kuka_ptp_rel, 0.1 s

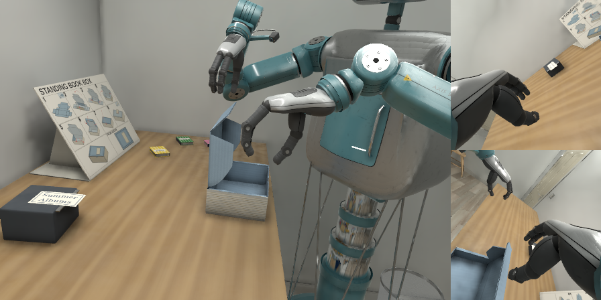R joints 63 29 -30 121 57 -103 26, 466 -126 320, 9 6 -99, 83 55 10, 73, tips 15 3 124, 21 90 125, 4 91 125. L joints 64 48 -53 117 43 -67 40, 546 161 255, 29 -12 -95, -88 34 -31, 42, tips 15 -18 124, 21 -76 125, 4 -75 126. Torso joints 365. Base. Camera 893 602 439, -49 -81 -32, -87 49 8

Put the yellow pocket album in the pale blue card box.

R: PTP_REL {A1 -1.14, A2 2.61, A3 -0.24, A4 0.07, A5 0.49, A6 1.50, A7 -0.33}
R: GRIP(75.7)
R: SET_thumb({thumb_x 0.2, thumb_y -1.9, thumb_z 0.0})
R: SET_index({index_x 0.0, index_y 3.6, index_z 0.4})
R: SET_middle({middle_x 0.0, middle_y 3.6, middle_z 0.0})
L: PTP_REL {A1 -0.29, A2 0.05, A3 -0.08, A4 -0.11, A5 -0.17, A6 0.30, A7 -0.02}
L: GRIP(42.1)
SET_torso({t1 1.8})
